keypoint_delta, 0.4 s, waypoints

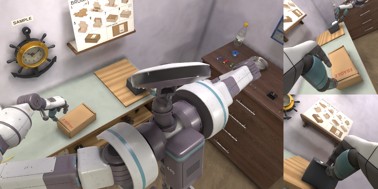R 167 1267 1221, -52 57 64, -37 -82 44, 0, tips 22 47 152, 30 66 155, 6 66 154. L -317 1217 909, 5 100 8, -59 10 -80, 25, tips 21 -27 153, 22 -89 154, 9 -55 93. Base. Camera 1367, 8 74 67, 99 -11 0

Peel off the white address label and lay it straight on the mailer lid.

R500488499501504498501504498t501507498i500492497m500497499 L500500501497501497503500504t500500500i500500500m500501500 B500500500
